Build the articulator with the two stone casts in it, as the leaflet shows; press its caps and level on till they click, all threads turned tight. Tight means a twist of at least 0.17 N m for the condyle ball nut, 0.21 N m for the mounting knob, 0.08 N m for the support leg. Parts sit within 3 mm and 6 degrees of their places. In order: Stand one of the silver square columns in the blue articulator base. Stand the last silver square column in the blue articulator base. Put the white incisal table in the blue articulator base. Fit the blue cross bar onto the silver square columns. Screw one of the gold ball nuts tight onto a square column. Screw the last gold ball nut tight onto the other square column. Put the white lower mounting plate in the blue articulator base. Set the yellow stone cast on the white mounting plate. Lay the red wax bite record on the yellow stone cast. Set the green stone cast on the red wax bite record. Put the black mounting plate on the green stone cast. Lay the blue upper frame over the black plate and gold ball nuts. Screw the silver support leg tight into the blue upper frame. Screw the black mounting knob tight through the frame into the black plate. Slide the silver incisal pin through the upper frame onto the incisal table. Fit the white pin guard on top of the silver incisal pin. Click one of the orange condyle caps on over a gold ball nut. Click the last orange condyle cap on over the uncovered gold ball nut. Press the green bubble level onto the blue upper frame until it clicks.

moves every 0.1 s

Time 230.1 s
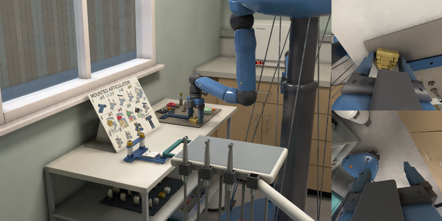C517 R695674913500600500582500557094e681639838 L541687813500600500439500579072e600638760

L500503500
hold
hold
L500500500500500500480
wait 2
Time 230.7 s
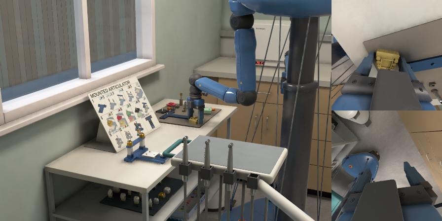C517 R695674913500600500582500557094e681639838 L542688813500600500439500579067e600638760

hold
hold
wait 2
L500499500500500501493
hold
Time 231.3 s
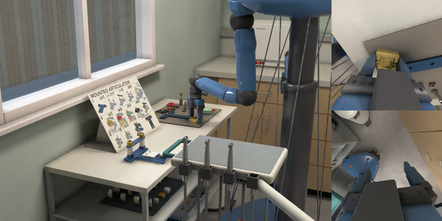C517 R695674913500600500582500557094e681639838 L542688813500600500439500579058e601638760

hold
L500492500
L499483498
L495474491500502499500
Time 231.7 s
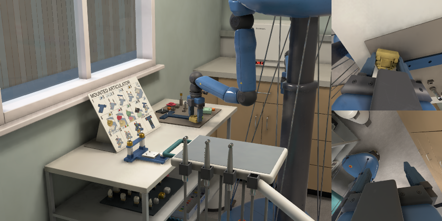C517 R695674913500600500582500557094e681639838 L541685813499600500439500579058e601638760

L491469481500505499500
L485476468500508500500
L480488458500511500500
L477496453499512500500
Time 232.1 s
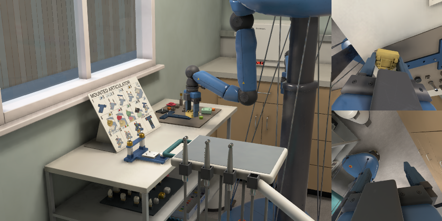C517 R695674913500600500582500557094e681639838 L535675800500600501449499586058e602638762

L477500452499513501500
L477502452499513501500
L477502452499512500500
L477502452499512500500
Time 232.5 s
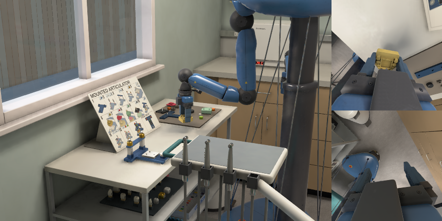C517 R695674913500600500582500557094e681639838 L526675781500600501464499593058e600638767

L476502452499513500500
L477502452499513500500
L477502452499512500500
L477502452499512501500
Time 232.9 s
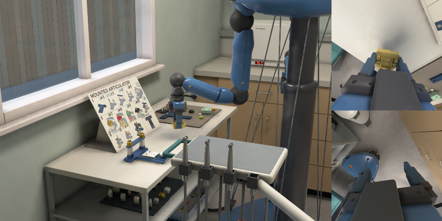C517 R695674913500600500582500557094e682639838 L514676758500600501485499599058e590639768

L477501452499513501500
L477501452499513500500
L476502452499512500500
L476502452499512500500
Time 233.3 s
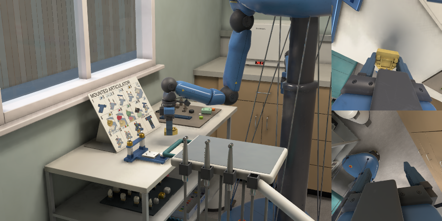C517 R695674913500600500582500557094e682639838 L504677737500600501504499600058e577637763

L476501452499513500500
L477501452499513500500
L477501453499512501500
L477501453500512501500
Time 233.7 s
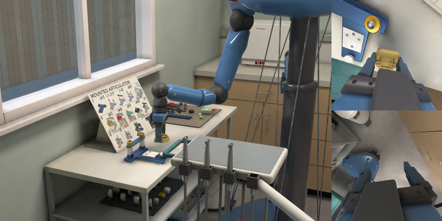C517 R695674913500600500582500557094e681639838 L495678718501600500521500598058e563633753

L478501455500512500500
L480501461499510500500
L484501468499508501500
L489500477499506501500
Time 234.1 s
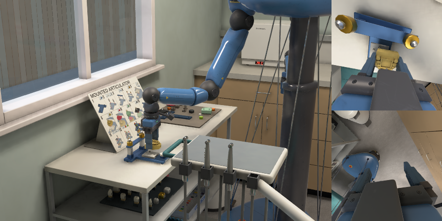C517 R695674913500600500582500557094e682639838 L485679698500600501538499592058e552625742

L493499485499504500500
L496499493500503500500
L498499497
hold
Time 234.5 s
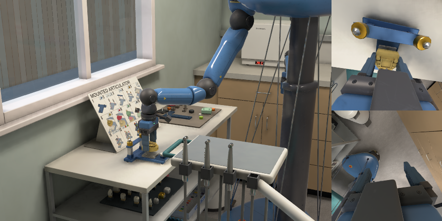C517 R695674913500600500582500557094e682639838 L483679694500600500542500591058e549623739

L500500499
hold
L500499500
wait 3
L500499501
hold
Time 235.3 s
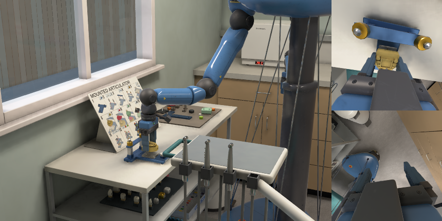C517 R695674913500600500582500557094e681639838 L483679694500600500542500591058e549623739

hold
hold
L500504500
L501508500499499499500
L501507500
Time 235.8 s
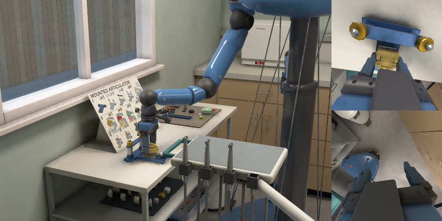C517 R695674913500600500582500557094e681639838 L483681694501600500542500591058e549623739

L500505500
L500504500
L500504500
L500505500
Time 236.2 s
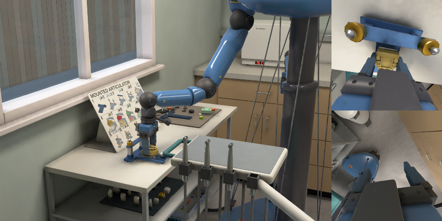C517 R695674913500600500582500557094e681639838 L483683694501600499542500591058e549623739

L500504500
L500502500
hold
hold
L501501500500500500516
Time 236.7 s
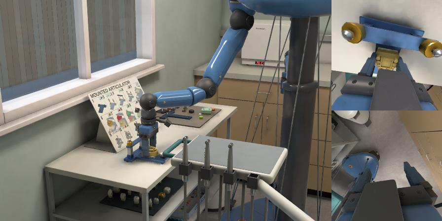C517 R695674913500600500582500557094e681638838 L483684694500600499542500591058e549623739

hold
hold
hold
hold
hold
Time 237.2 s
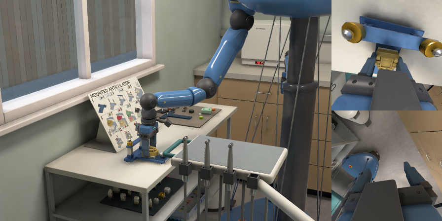C517 R695674913500600500582500557094e681639838 L483684694500600499541501591058e549623739

hold
hold
L499494500
L499486500
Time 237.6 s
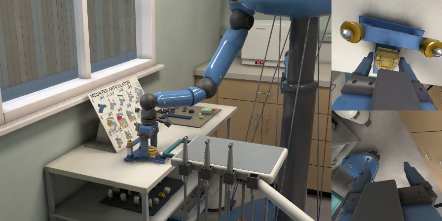C517 R695674913500600500582500557094e681639838 L483684694501600499541500591074e549623739

L500475500
L501464502
L502462512
L503468530500501500500
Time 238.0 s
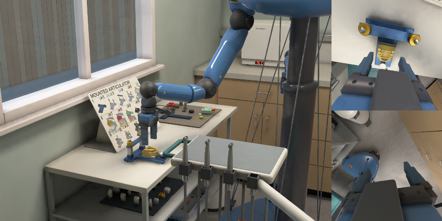C517 R695674913500600500582500557094e681639838 L483670696500600499542501591074e549623740

L505479544500501501466
L506492551
L507501554501501501500
L507505555
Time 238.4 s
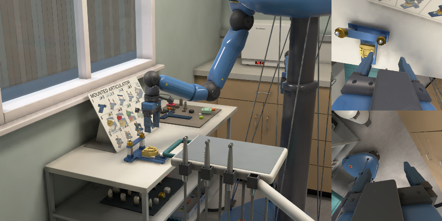C517 R695674913500600500582500557094e681639838 L486664717498600499543502590074e556630751

L506506555500501501500
L506505554500501502500
L507505554501501502500
L507505554501501501500
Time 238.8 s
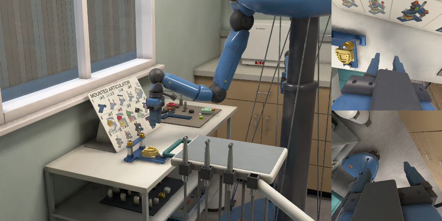C517 R695674913500600500582500557094e681639838 L489667742496600498544503590040e564634761

L506505554501501501500
L506505554501501502500
L506505554501501502500
L507505554501501501500
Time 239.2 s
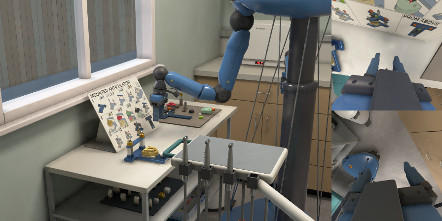C517 R695674913500600500582500557094e681639838 L492669766493600499545504589040e571636768

L506504554501501501500
L506504554502501502500
L506505555
L506505555501501501500
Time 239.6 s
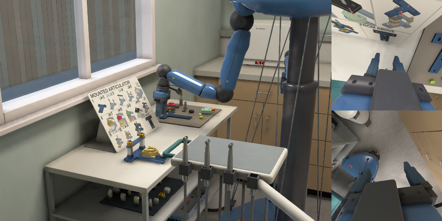C517 R695674913500600500582500557094e681639838 L495671790491600500546504589040e574637772

L506505554501502501500
L506505554502502501500
L506504555502501501500
L506504555502501501500
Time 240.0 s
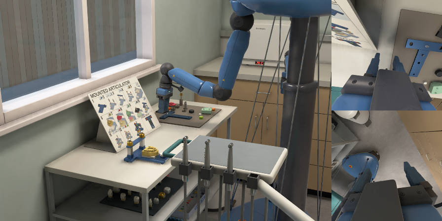C517 R695674913500600500582500557094e681639838 L498673814490599501548504588040e572636778

L506504555502501501500
L506504554502501502500
L506504554
L506505555502501501500
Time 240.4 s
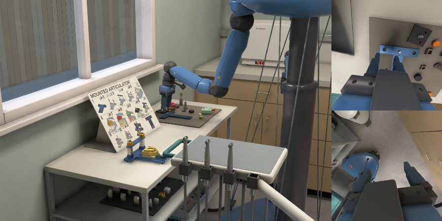C517 R695674913500600500582500557094e681639838 L500675835488599503549504587040e568634787

L506505555
L507504555502501501500
L507504555502502501500
L506504554502502501500
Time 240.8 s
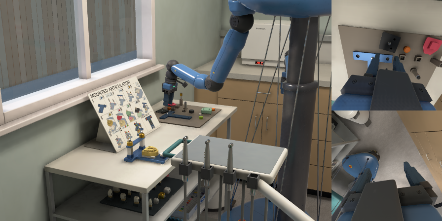C517 R695674913500600500582500557094e681639838 L504677863486599505551503586040e564629800

L506503554
L506503554502501500500
L505503550503501500500
L505503542502501501500
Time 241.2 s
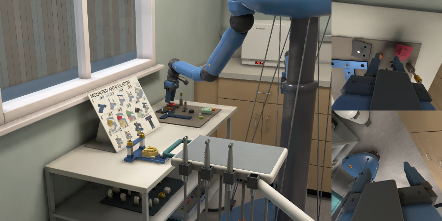C517 R695674913500600500582500557094e681639838 L507679886486599508552501585040e560619815

L504502532
L502501523
L501500514502500500500
L501500507
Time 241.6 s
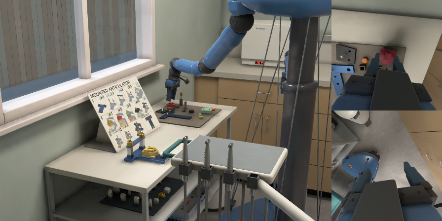C517 R695674913500600500582500557094e681639838 L508680897485599509552500585040e558611824

L500500502
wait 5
L500500499
hold
hold
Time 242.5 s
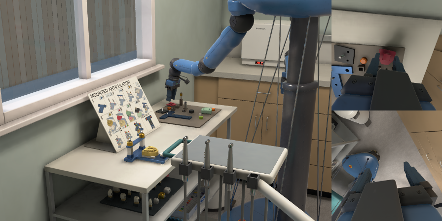C517 R695674913500600500582500557094e681639838 L508680897485598509552500585040e558611824

hold
L501506500500502500500
L501512501500503500500
L501512501
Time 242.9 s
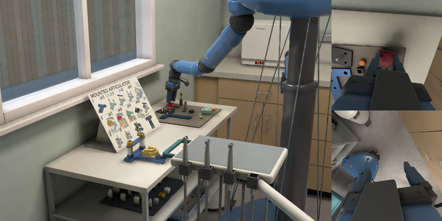C517 R695674913500600500582500557094e681639838 L508684898486598510555500584040e557610825

L501509500
L500505499
hold
hold
L500500500500500500478
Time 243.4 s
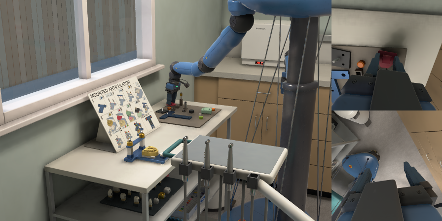C517 R695674913500600500582500557094e681639838 L508685898486598510555500584040e557610825

hold
hold
hold
hold
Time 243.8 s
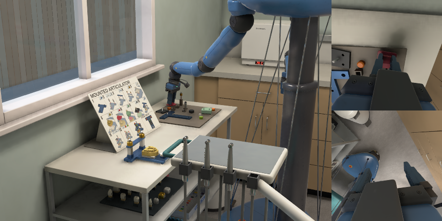C517 R695674913500600500582500557094e681639838 L508686898486598510555500584024e557610825

hold
hold
L501500500500500500493
L501500500500500500504
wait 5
L500491499
L499482498
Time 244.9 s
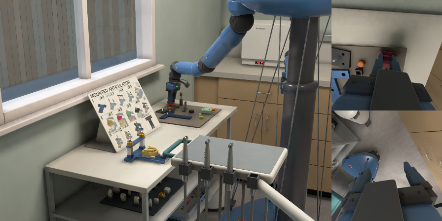C517 R695674913500600500582500557094e681639838 L508684897486598510555500584023e558611825

L498473489
L497468477
L496475463500499500500
L494485452
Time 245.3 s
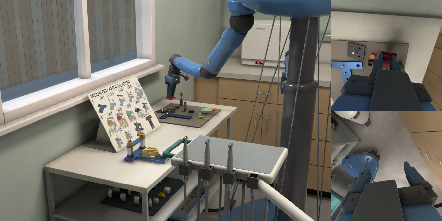C517 R695674913500600500582500557094e681639838 L507673891485598510555499584023e560619815

L494493447499499500500
L494497446499499500500
L493499446499499500500
L493499446499499500500
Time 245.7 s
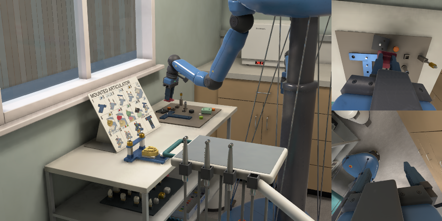C517 R695674913500600500582500557094e681639838 L504670864485598510553500585023e564629799

L493499446500499500500
L494499446500499500500
L494498446499498500500
L493498446
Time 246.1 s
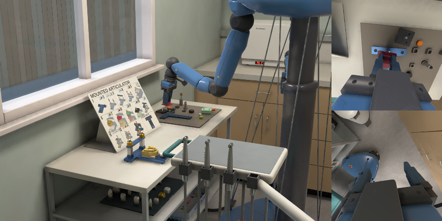C517 R695674913500600500582500557094e682639838 L501669840485598510551500586023e570634786

L493499446
L493499446500499500500
L493499446
L493498446499499500500
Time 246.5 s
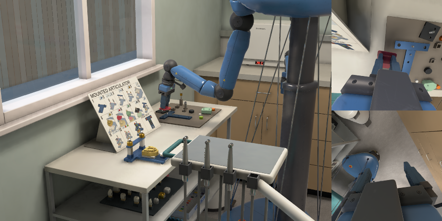C517 R695674913500600500582500557094e682639838 L498668816485598510550499586023e575637777

L494498446499498500500
L494499446
L493498447
L493498446499499500500
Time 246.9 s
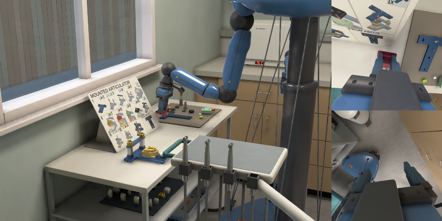C517 R695674913500600500582500557094e681639838 L495668792485598509549499587023e578638771

L493499446499498500500
L493499446
L493498446499499500500
L493498446499499500500
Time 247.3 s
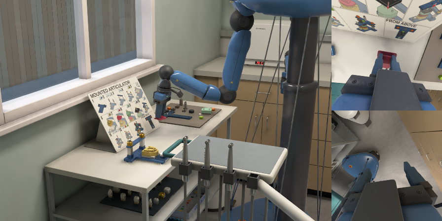C517 R695674913500600500582500557094e682639838 L493667768485598509547499588023e576638767

L493498446499499500500
L492498446499499500500
L492498446499498500500
L493498446
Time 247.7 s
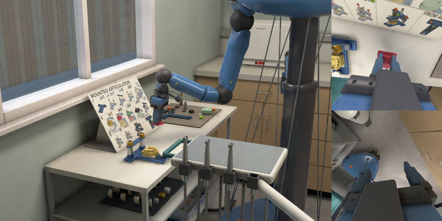C517 R695674913500600500582500557094e682639838 L490666744485598508546500589023e570636761

L493498446500499500500
L493498446
L493498445499499500500
L493498446
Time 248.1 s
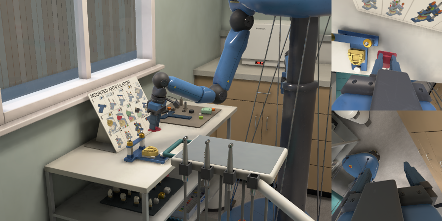C517 R695674913500600500582500557094e682639838 L487666723485598509545499589023e562632752

L493499448499499500500
L493501450499498500500
L494505458
L496509469
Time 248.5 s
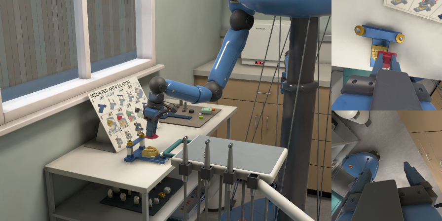C517 R695674913500600500582500557094e681639838 L484666699485599508543500590023e555627741

L498510482
L499509492
L500506497
L500503499
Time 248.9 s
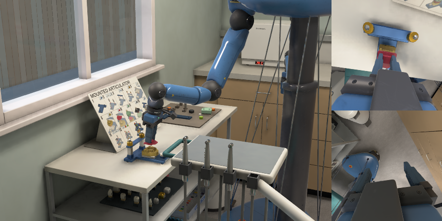C517 R695674913500600500582500557094e681639838 L483670693485599507543500590023e554625738

hold
hold
hold
L499505501500498500500
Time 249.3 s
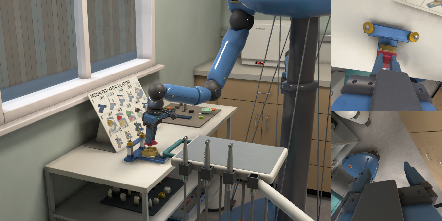C517 R695674913500600500582500557094e681639838 L483671693485599507543500590023e554625738

L499510501500497500500
L500509500
L500506500
L500505500
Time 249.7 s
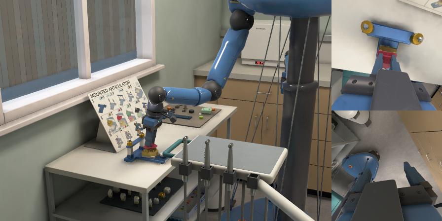C517 R695674913500600500582500557094e681639838 L483675694484599507540500592023e555626739

L500505500
L500505500
L500505500
hold
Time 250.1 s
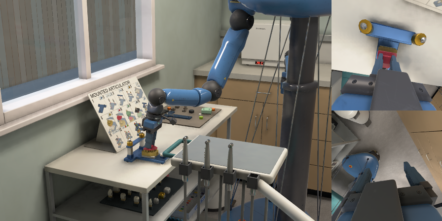C517 R695674913500600500582500557094e681639838 L483677694484599507540500591023e555626739

hold
hold
hold
L500501500500500500517
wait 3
L500500500
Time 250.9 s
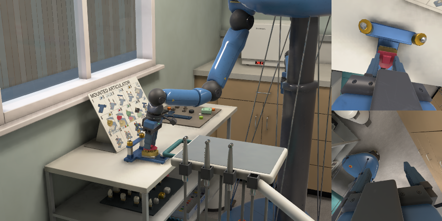C517 R695674913500600500582500557094e681639838 L483677694484599507540500592040e555626739

hold
L500495500
L500487500
L502478506500502500500
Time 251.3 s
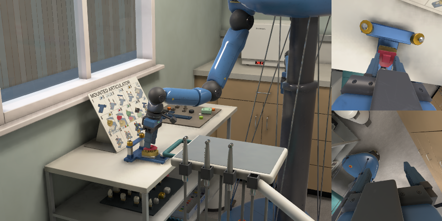C517 R695674913500600500582500557094e681639838 L483674694484599507540500591040e555626739

L506471518500504500500
L510474531499507499534
L513485543499510499500
L516496550499512499500
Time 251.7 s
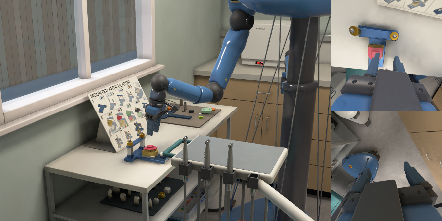C517 R695674913500600500582500557094e681639838 L487664706485599507550501587040e559630745

L516502551499513499500
L516504551499512499500
L517504551500512499500
L517504551500512499500
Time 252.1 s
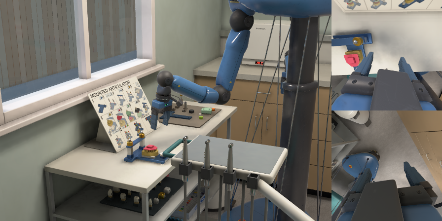C517 R695674913500600500582500557094e681639838 L494665729488599507565502576074e569635757

L518505551499512499500
L518505551499513499500
L519504550500513499500
L520504550500512499500
